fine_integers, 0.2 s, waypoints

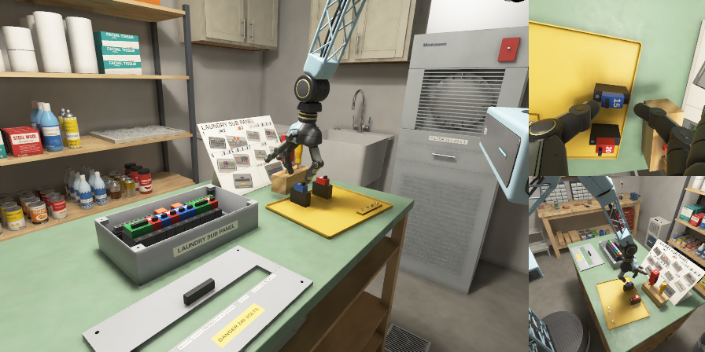R 637 -284 125, 11 -3 -99, 97 -23 11, 51, tips 0 -38 175, 30 125 157, 0 36 178, -30 122 159. Camera 252 626 424, 47 -82 -31, -86 -50 1
63699,-28400,12481,23913,18880,984,5083,0,-3802,17547,3034,12472,15701,0,3611,17802,-3034,12216,15928

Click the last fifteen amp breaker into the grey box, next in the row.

63294,-29272,12187,24704,17731,1060,5028,0,-3794,17556,3034,12421,15745,0,3559,17768,-3034,12611,15534
